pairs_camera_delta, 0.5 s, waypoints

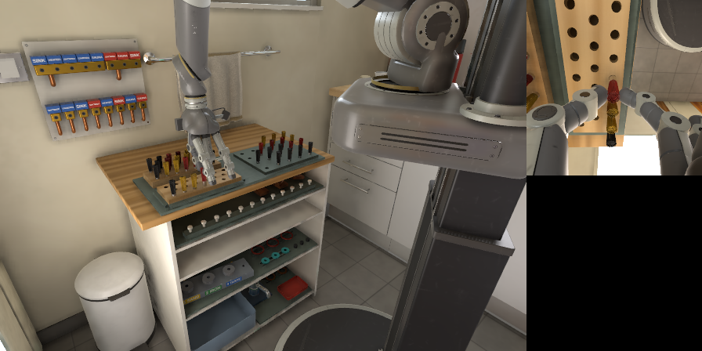R -177 -27 916, 2 91 41, 61 31 -73, 12, tips 0 -20 176, 30 111 167, 0 15 179, -30 111 167. Base. Camera 485, 1 -89 -45

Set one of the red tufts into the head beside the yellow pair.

position x=+0 y=+4 z=+4 rotation rx=+0.2 ry=-0.1 rz=+0.0 grip=-12 thumb thumb_x=+0 thumb_y=+4 thumb_z=-1 index index_x=+0 index_y=+0 index_z=+0 middle middle_x=+0 middle_y=-4 middle_z=-2 ring ring_x=+0 ring_y=+0 ring_z=+0 | base forward=+0 left=+0 turn_left=+0.0
